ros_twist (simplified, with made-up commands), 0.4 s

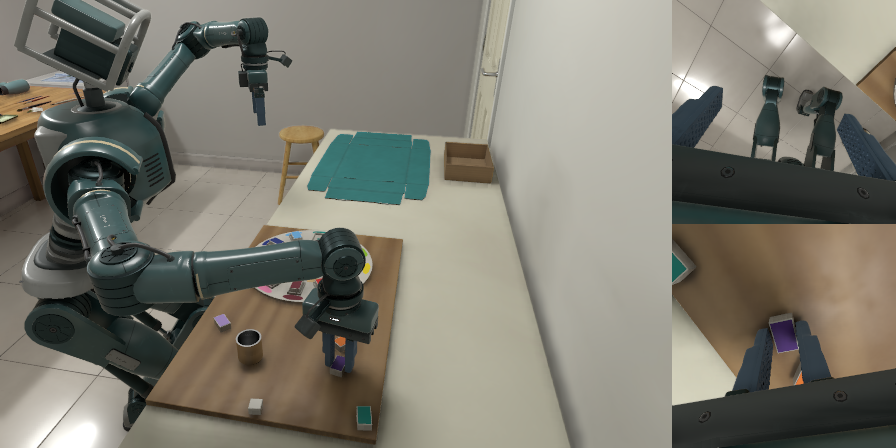R 437 -564 32, 0 0 -100, -82 57 0, 24. L 391 144 251, 0 0 -100, 0 -100 0, 110. Base. Camera 290 -1117 607, 21 85 -48, 97 -24 1

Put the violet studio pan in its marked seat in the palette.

right_twist: {linear: {x: 0.000, y: 0.001, z: 0.016}, angular: {x: 0.00, y: 0.00, z: 0.00}}
right_gripper: {position: 0.016}
left_twist: {linear: {x: 0.000, y: 0.000, z: 0.000}, angular: {x: 0.00, y: 0.00, z: 0.00}}
left_gripper: {position: 0.110}
cmd_vel: {linear: {x: 0.000, y: 0.000}, angular: {z: 0.000}}
